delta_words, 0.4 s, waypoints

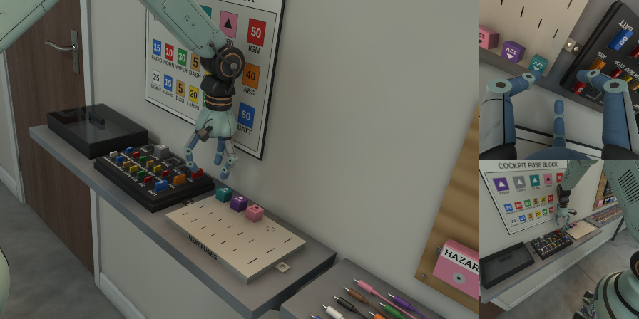R -14 468 902, 0 100 0, -70 0 71, 64, tips 0 -40 146, 35 20 147, -34 20 146. Base. Camera 552, 5 44 90, 99 -11 0

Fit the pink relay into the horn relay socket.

R right 91 down 11 near 91 tipaway 0 open 1t500500500i500500500m500501500 B500500500
